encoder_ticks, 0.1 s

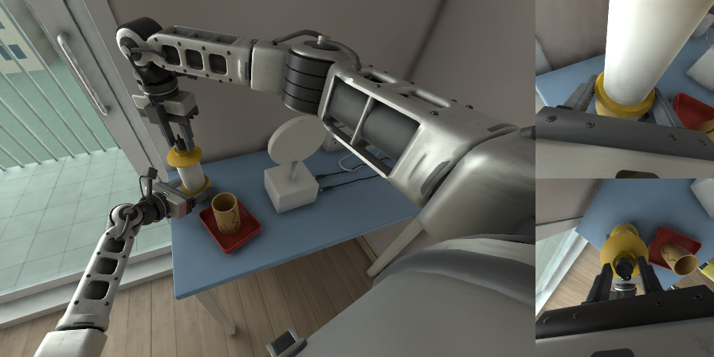R joints 87 10 -82 54 -97 94 -90, 568 -71 191, 0 0 -100, -73 -69 0, 39. L joints 29 -1 -27 61 -111 40 -65, 570 -72 35, 47 -80 -37, -86 -51 0, 79. Torso joints 404. Base. Head -30 47. Camera 109 -40 516, 58 -34 -74, -50 -86 0
3033,2164,1115,2667,941,3116,1028,39,2372,2033,1745,2746,781,2502,1306,79,404,0,0,2048,1703,2587

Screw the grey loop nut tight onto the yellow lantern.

3038,2166,1105,2668,951,3111,727,39,2372,2033,1745,2747,781,2501,1305,69,404,0,0,2048,1703,2587
